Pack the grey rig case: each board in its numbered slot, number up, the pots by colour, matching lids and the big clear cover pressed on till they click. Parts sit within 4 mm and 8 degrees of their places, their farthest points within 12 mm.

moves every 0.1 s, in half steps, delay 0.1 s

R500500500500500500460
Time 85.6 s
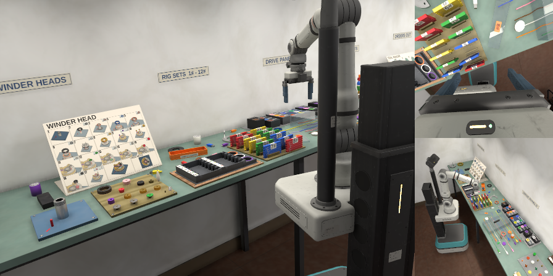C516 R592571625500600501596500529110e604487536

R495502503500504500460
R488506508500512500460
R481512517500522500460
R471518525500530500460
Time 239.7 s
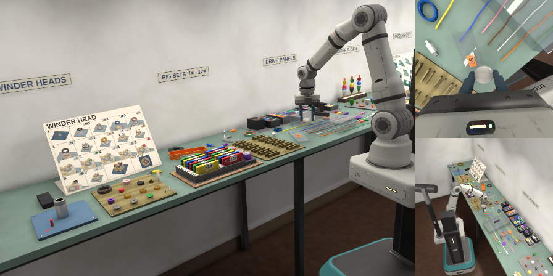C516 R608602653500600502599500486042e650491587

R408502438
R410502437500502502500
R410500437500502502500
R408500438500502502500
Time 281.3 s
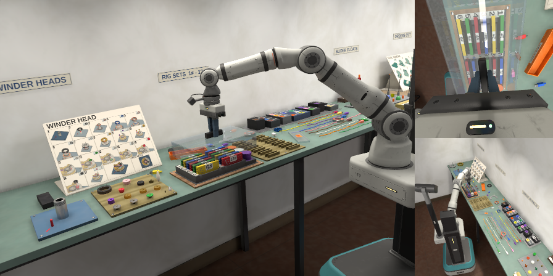C516 R495589574498600500443499582016e589522568

R500514500
R500530500
R500542500
R502546500
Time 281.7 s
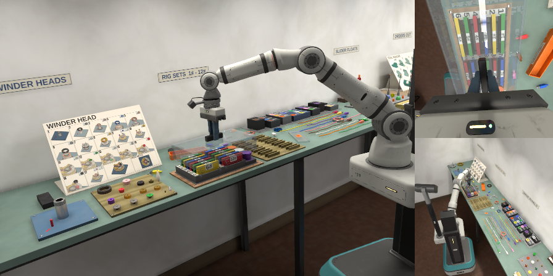C516 R495594574499600500443499582016e588523568

R502540500
R500532500
R500524500
R502520500
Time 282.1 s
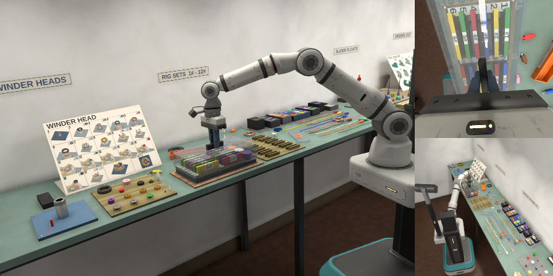C516 R495602574498600500443499582016e587524568

R502510500
R500502500
hold
hold
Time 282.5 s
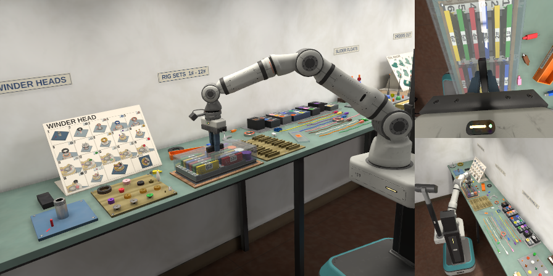C516 R495605574498600500443499582016e587525568

R500506500
R500514500
R500520500
R500520500
R500522500
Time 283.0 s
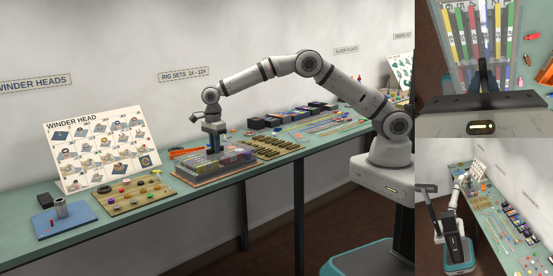C516 R495607574499600500443499582016e586525568

R500526500
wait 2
R500518500
R500508500
R500500500
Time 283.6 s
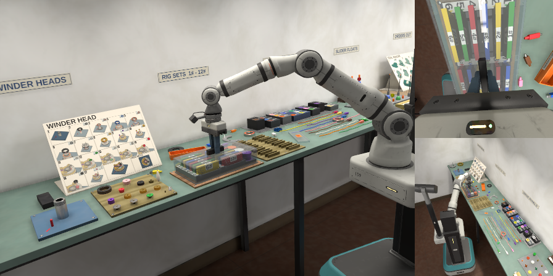C516 R495607574499600500443499582016e586526568

R500494500
R500492500
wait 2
R500496500500500500519
R500498500
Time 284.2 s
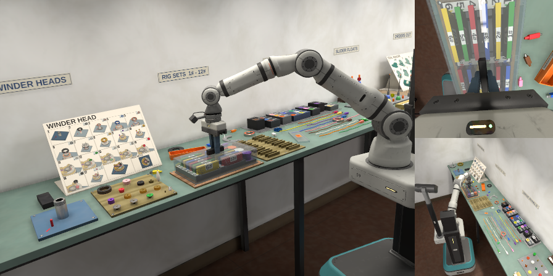C516 R495607574499600500443499582016e586525568

hold
R500498500
R500480500
R502456498
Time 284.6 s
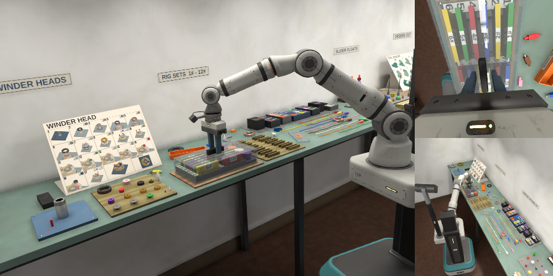C516 R495606574498600500443499582035e586525568

R508424491
R514404480
R525406466
R533424455500500500525
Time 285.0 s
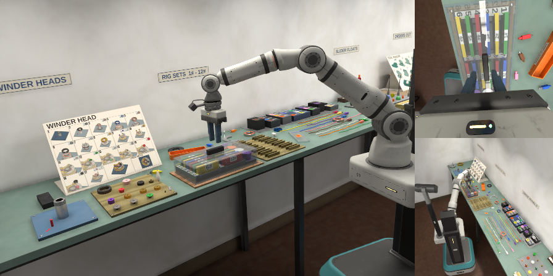C516 R496592572498600500443499582035e590521567

R528450458
R519468473
R508486489
R503496496
